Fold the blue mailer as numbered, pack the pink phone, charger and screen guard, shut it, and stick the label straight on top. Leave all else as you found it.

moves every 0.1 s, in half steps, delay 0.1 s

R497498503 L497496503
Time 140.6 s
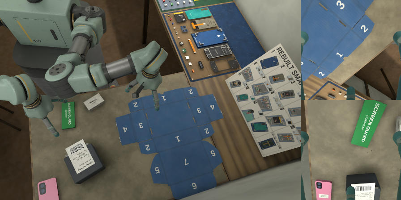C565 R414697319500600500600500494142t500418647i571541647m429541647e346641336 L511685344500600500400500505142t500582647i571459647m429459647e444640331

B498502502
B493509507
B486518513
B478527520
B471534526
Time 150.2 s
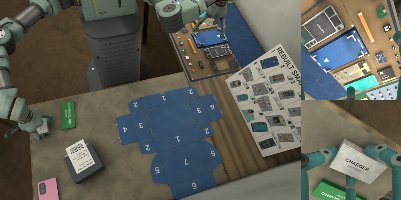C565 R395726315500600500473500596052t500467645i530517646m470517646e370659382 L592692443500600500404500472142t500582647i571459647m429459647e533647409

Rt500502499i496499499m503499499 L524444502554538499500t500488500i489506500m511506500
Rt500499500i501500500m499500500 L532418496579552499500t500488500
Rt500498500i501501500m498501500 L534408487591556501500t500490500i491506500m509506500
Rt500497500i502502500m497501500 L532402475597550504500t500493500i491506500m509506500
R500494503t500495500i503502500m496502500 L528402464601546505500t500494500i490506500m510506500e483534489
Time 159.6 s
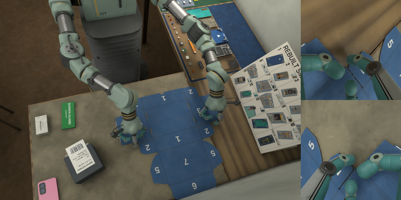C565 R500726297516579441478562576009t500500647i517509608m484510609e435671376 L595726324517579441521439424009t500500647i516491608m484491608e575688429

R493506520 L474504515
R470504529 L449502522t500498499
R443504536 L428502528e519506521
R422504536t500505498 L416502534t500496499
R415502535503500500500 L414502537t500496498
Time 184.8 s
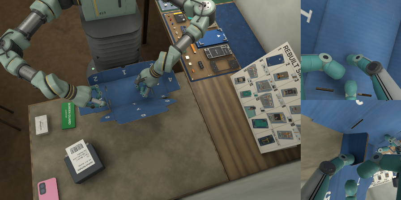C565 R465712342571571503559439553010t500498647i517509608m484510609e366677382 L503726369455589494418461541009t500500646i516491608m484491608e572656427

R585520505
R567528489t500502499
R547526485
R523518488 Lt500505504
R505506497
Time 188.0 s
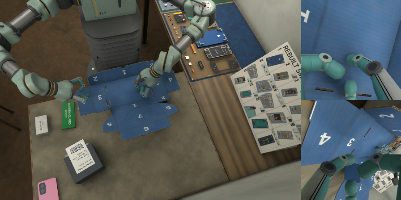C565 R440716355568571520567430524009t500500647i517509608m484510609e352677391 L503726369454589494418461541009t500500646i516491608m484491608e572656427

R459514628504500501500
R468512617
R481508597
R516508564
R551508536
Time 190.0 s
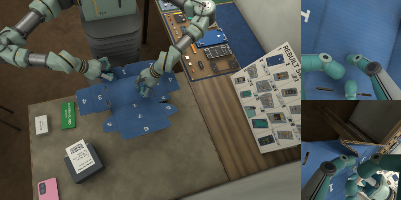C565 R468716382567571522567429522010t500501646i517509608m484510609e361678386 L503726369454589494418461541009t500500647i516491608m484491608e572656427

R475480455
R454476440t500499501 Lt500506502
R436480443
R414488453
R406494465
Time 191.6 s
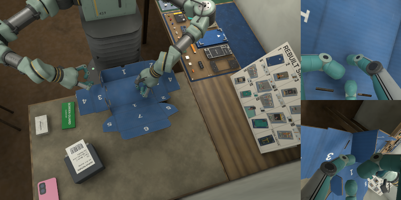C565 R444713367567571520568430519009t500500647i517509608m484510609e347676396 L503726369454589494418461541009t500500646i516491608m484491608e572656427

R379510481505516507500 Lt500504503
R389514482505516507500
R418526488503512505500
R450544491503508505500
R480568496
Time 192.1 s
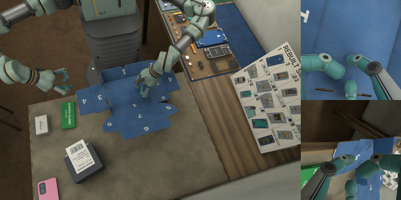C565 R420716363566573515573432509009t500500647i517509608m484510609e335676408 L503726369455589494418461541009t500499646i516491608m484491608e572656427

R498582499
R519572503e512518486 Lt500504504
R535548506
R545522509
R548502512 Lt500506503
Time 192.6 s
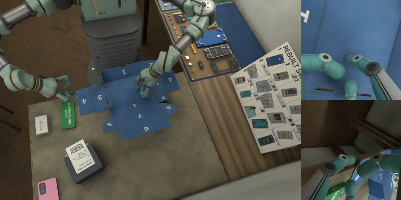C565 R419731363565574515574433507009t500500647i517509608m484510609e336679408 L503726369454589494418461541010t500499647i516491608m484491608e572656427

R536472510
R523440504498498499500
R519414503495490496500
R526402504494480492500
R543400502493476489500
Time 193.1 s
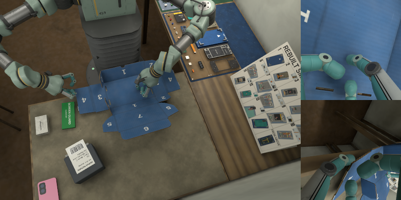C565 R426724364566574515574433509009t500500647i517509608m484510609e338678405 L503726369454589494418461541009t500499647i516491608m484491608e572656427

R558404500495478490500t500501499 Lt500506503
R574414497495486493500
R585424496
R595438500t500502499 Lt500506503
R602452503t500502499e571474445 Lt500506503
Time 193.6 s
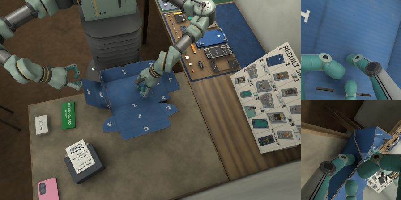C565 R439705364567571521567429522010t500499647i517509608m484510609e346673396 L503726369455589494418461541009t500500647i516491608m484491608e572656427

R606468509
R605484513 Lt500506503
R592494515
R574500515
R543502511
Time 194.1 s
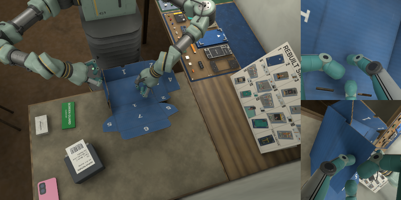C565 R461698365567571522568430522009t500500646i517509608m484510609e361669385 L503726369454589494418461541009t500500646i516491608m484491608e572656427

R516500506
R475496495
R441494489
R408504482 Lt500505503
R388516478
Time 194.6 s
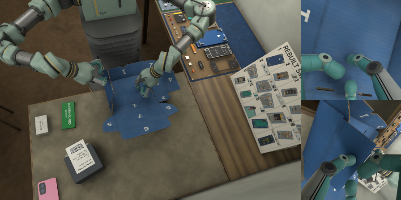C565 R463698365567571521567429522010t500501646i517509608m484510609e362669385 L503726369454589494418461541009t500501646i516491608m484491608e572656427

R379532473
R380536471t500499501
R397528473500498503500 Lt500505503
R417512477498498509500
R452486483489494522500 Lt500505503
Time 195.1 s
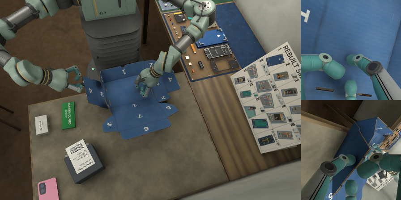C565 R435704359567571522567429522009t500500647i517509608m484510609e346672396 L503726369455589494418461541009t500500646i516491608m484491608e572656427

R482460490483490535500
R508440494475486547500 L499516507t500505503
R518430497474484554500
R523424498472482558500
R523426498473484556500 Lt500504503
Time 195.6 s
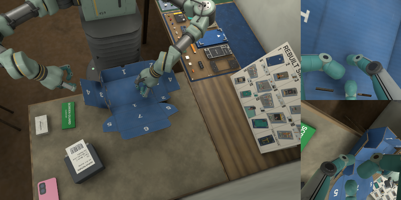C565 R432697356545588516581452535009t500500647i517509608m484510609e353661392 L503726369454589494418461541009t500500646i516491608m484491608e572656427

R516448500480490538500
R509474502
hold
hold
hold
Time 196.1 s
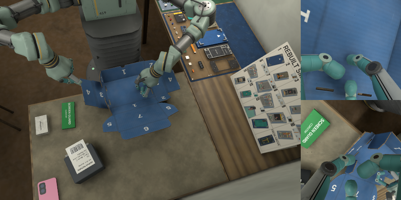C565 R434688356520598506587479545009t500500647i517509608m484510609e364647388 L503726369454589494418461541009t500500646i516491608m484491608e572656427

R502498501t500499500
Rt500488504i503502511m497502511
Rt500468508i517510531m482510531
Rt500438505i540523538m459523538 Lt500505503
Rt500432497i549528527m451528527
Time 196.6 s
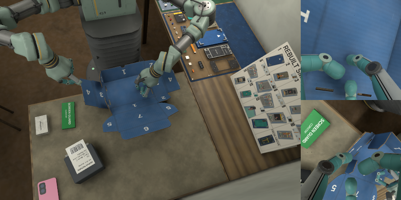C565 R434688356520598506587479546021t500489651i520511620m481512620e364647388 L503726369454589494418461541009t500499646i516491608m484491608e572656427

Rt500450493i537521511m463521511
Rt500473492m481511500
Ri508505498m492505498
Ri504503499
Rt500499498i506504497m498501498
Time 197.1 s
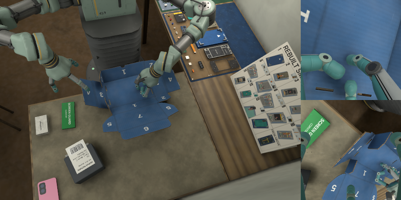C565 R434688356520598506587479546142t500419647i568539648m432539648e364647388 L503726369454589494418461541009t500500646i516491608m484491608e572656427

Rt500507503i507504497m507496503
Rt500508503i507504496
Rt500509503i507504496m507496503
Rt500503501i507504496m506496502
Rt500501500i507504496m504498501
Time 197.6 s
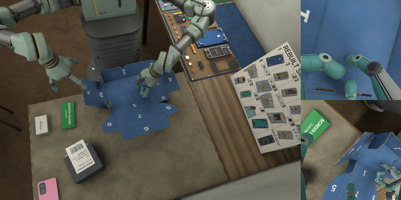C565 R434688356520598506587479546142t500426649i577544643m436537649e364647388 L503726369454589494418461541009t500500646i516491608m484491608e572656427

Rt500501500m503498501
Rt500501500m503498500
Rt500502500
Rt500502500i501500499
Rm502499500
Rt500502500m503498500
Rt500502500
Rt500502500m503498500
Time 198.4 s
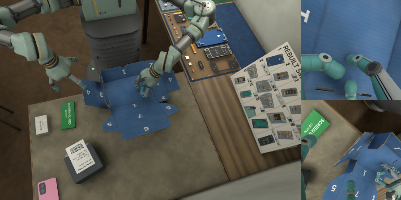C565 R434688356520598506587479546137t500431649i584548639m445532650e364647388 L503726369454589494418461541009t500500646i516491608m484491608e572656427

R503498503500498503500t500503500m503499500 L499512507
R515496510508490506500m503499500 L503488508503498500500t500506503
R531496519514482512500t500503500m503499500 L509460511506490500500
R551494530523472517500t500503500m502498500 L524438515516464503500t500504502
R564492539529464522500t500503500m502498500 L537430521526434504500t500497499
R573492544532460524500t500503500 L549442526535414506500t500495498e526454543
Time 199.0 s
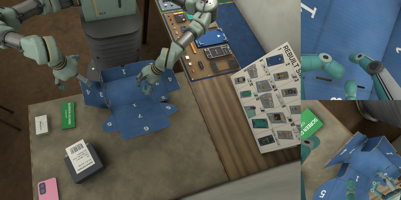C565 R439687359511598518582481554131t500436649i584548639m448530650e371644385 L505719370455589494414458528012t500505649i516491608m484491608e573653429

R580496545532460524500t500503500m502499499 L553454527539406507500
R580504542526468522500t500503500 L553462524540402505500
R581510538520476517500t500503500m502499499 L551466523542402507500t500499499
R579518533511486509500t500503500m503499500 L553470521540402508500
R577524529t500503500m503498500 L555476518541402511500
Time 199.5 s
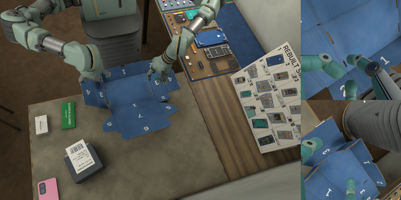C565 R458688369488592538569480570126t500440649i584548639m451528649e403638380 L518710376458590488427458446009t500500647i516491608m484491608e580642441

R576528528t500503500m503498500 L558482512541402514500e520488535
R572528527m502499499 L563488506541404517500e518492531
R560532522t500502499m502499499 L567494502538404520500e518496531
R548538517t500502499m502499499 L569498499539404522500
R529550512t500502499m502499499 L569498499539404522500
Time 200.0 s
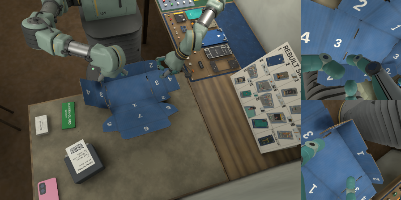C565 R472695373487591539568480570121t500444649i584548639m455526648e414642378 L531707377457589484484475405009t500500647i516491608m484491608e584640449

R518560507t500503500m502499499 L568498497539404522500e523522525
R507570504t500504500m502499499 L563502491540406524500
R500578503m503499499 L555510481539406528500
R499578502m503499499 L541526464540410534500
R497574500t500502499 L527538447539412541500
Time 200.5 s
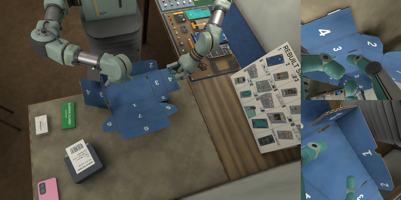C565 R476710374487591539568480570115t500448648i584548639m458524647e417652375 L546709374453586478555508417009t500500647i516491608m484491608e589644455

R497562500m501499500 L513550432538414545500
R497550500t500502499 L506554426535416548500
R497538500t500503499 L500550432530428544500
R497528500 L498542443526440538500
R497524500t500503499 L498530456518454528500
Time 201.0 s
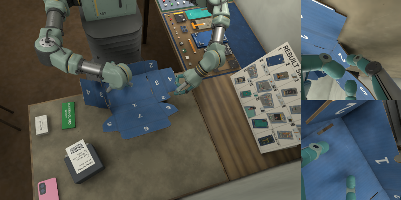C565 R476722374487591539568480570112t500452647i584548639m460523647e417661374 L549720359442575468581550470009t500500647i516491608m484491608e588655447

R497520500t500503499 L496522468514464520500
Rt500503499 L498512480508478512500
R499518502t500504499m498498500
Rt500506499m497496501
Rt500507499
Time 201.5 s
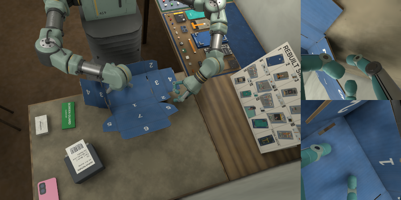C565 R476724373488592537569481570109t500456645i584548639m462525646e417662373 L549724353441571462579561492009t500500647i516491608m484491608e587661443

R496514505m497495501
hold
hold
hold
L497496500
hold
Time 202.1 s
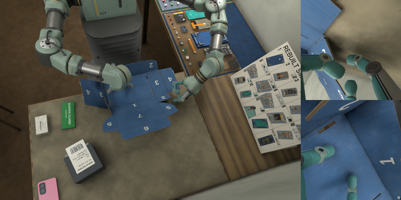C565 R477724373489592538568479570103t500462644i584548639m463524645e416663373 L549724353441571462579561491009t500500647i516491608m484491608e587661443

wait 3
L493498499
L467502496
L440504493
L438494502
L455476519
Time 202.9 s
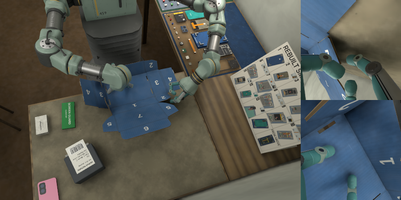C565 R477724373489592538568479570103t500462644i584548639m463524645e416663373 L542725352441571462579561491009t500500647i516491608m484491608e586661441

L467454535
L464440545
L446436538e497446516
L427442524e483446499
L411462503e468458473
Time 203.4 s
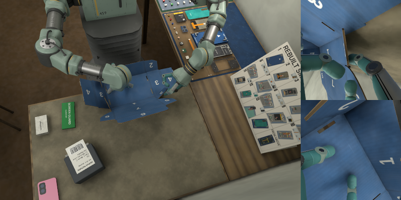C565 R477724374489592538568479570103t500462644i584548639m463524645e416663373 L533714359441571462579561491010t500502647i516491608m484491608e587652446

L405482485e458474454
L414506468t500497499
L427522459t500497498
L450534457t500498499
L469532463
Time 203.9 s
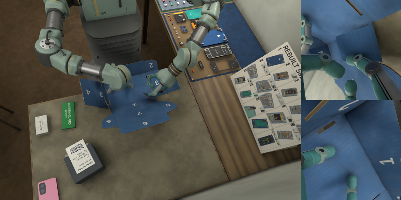C565 R477724373489592538568479570103t500463644i584548639m463524645e416663373 L515714354441571462579561491010t500499646i516491608m484491608e579646437

L484520479
L495506493
L510482516t500501501
L526464538
L548458549t500502501
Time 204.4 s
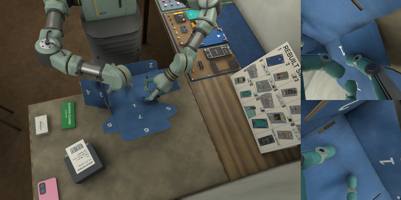C565 R477724373489592538568479570103t500463644i584548639m463524645e416663373 L514716351441571462579561491010t500498646i516491608m484491608e576649433

L566466552
L586480544
L592492537
L568498522
L532500512
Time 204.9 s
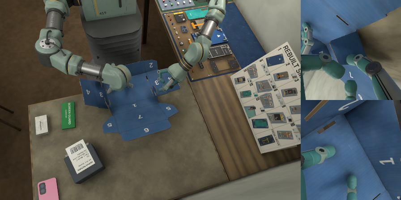C565 R477724374489592538568479570103t500463644i584548639m463524645e416663373 L531711361441571462579561491009t500500647i516491608m484491608e586647446

hold
L497498500
hold
hold
hold
hold
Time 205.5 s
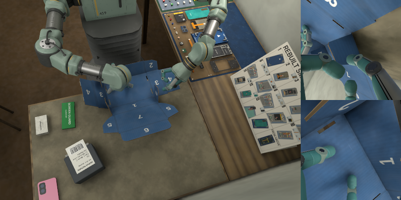C565 R477724373489592538568479570103t500463644i584548639m463524645e416663373 L533711362441571462579561491009t500500647i516491608m484491608e587648449

L497498500
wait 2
L509504529513496506500
L519510561528490513500
L529518598543486521500e537528555
L527522623549484523500e545540573
L509524637540488518500e550548590
L486522643526492512500e545542599
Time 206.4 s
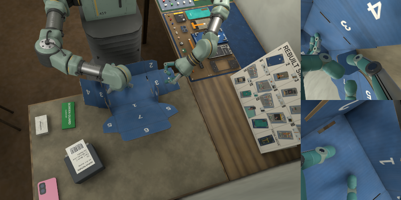C565 R477724373489592538568479570103t500463644i584548639m463524645e416663373 L537714376436571473572569511009t500500647i516491608m484491608e593651458

L464522643e538544601
L455520635e531540600
L456516620e521538586
L458512596e512530563
L446512548e504514511
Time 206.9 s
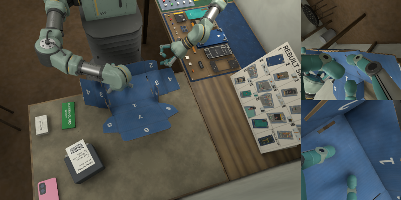C565 R477724374489592538568479570103t500463644i584548639m463524645e416663373 L532719407433571478567571522009t500500647i516491608m484491608e602660481

L436510501
Rm497499501 L448500469
Rm496497501 L474484454
Rm496496501 L496466444
Rm497495501 L499454433
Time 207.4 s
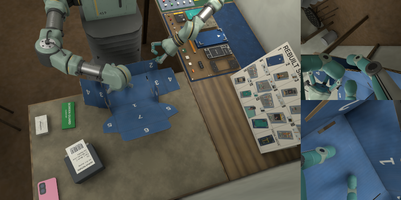C565 R477724373489592538568479570102t500464644i584548639m463525645e416663373 L522721408433571479568571521009t500500647i516491608m484491608e601660476

Rm499494501 L481452426
Rm500494501 L457458427
Rm500493501 L433472440t500498499
L416484457
L411502481t500497498
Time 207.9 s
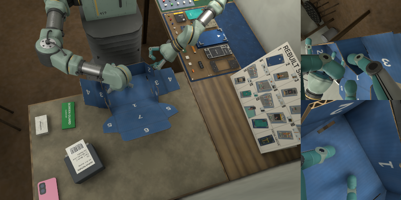C565 R477724374489592538568479570103t500463644i584548639m463524645e416663373 L517712394433571479568571521010t500502648i516491608m484491608e596655462

L412516504
L430524517t500498499
L449522522
L472514518
L489504509
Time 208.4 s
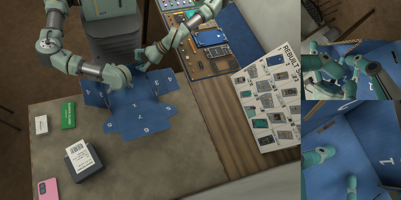C565 R477724374489592538568479570103t500463644i584548639m463524645e416663373 L500715393433571479567571522010t500499646i516491608m484491608e589651450

L518488492
L544474480t500501501
L568470482
L583474495
L596484514t500501500
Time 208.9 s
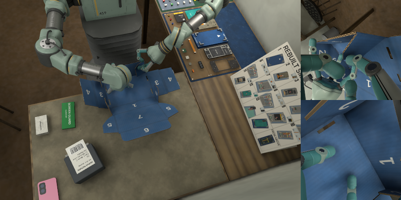C565 R477724374489592538568479570103t500463644i584548639m463524645e416663373 L505713391433571478567571521010t500499646i516491608m484491608e591652453

L596494527
L567498523
L531500513
L505498504
hold
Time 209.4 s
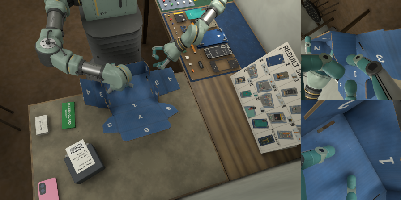C565 R477724374489592538568479570102t500462644i584548639m463523645e416663373 L523711395432570478567571521009t500500646i516491608m484491608e598657467

hold
hold
L520504525504494498500
L545512549507486498500e516504561
L565518571511480496500
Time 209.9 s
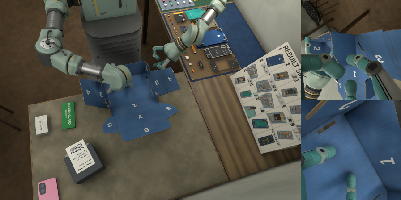C565 R477724373489592538568479570100t500464644i584548639m465521644e416663373 L523712396433571479567570522009t500500646i516491608m484491608e598657468

L570524575511478496500
L554536560508482497500
L537554537505488497500
L520576514
L511586499e501538483
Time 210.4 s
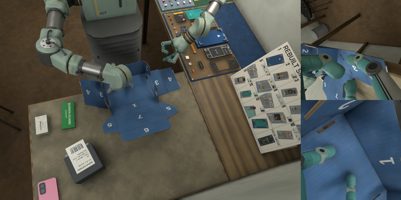C565 R477724374489592538568480570100t500463644i584548639m465520644e416663373 L537719409438574474565567536009t500500646i516491608m484491608e602662487

L510570482
L512544468
L512516458
L511500457
L510470469
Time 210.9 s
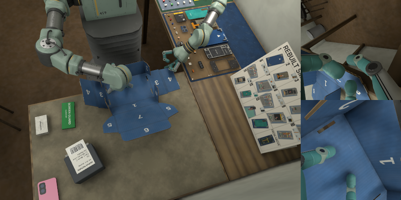C565 R477724374489592538568479570100t500463644i584548639m465521644e416663373 L540733405438574474565567537009t500500646i516491608m484491608e602667482

L509442487500502500500
L500412494496510502500
L488398492489518504500
L473398482489522504500
L461404472489522504500
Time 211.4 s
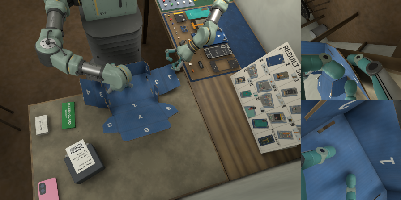C565 R477724374489592538568479570100t500463644i584548639m465521644e416663373 L542720400436573476566568532010t500501647i516491608m484491608e602663480

L447412460t500498499
L435422450496508502500e476454432
L422436444t500497499
L413450442
L408468445
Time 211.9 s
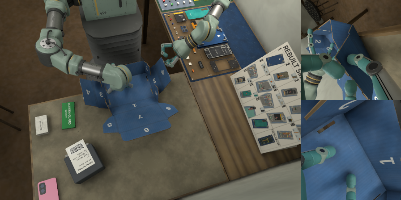C565 R477724374489592538568479570100t500463644i584548639m465521644e416663373 L530702392433571479568571522009t500501647i516491608m484491608e598654468

L407482449
L416496460
L431500470
L456502484
L483500496
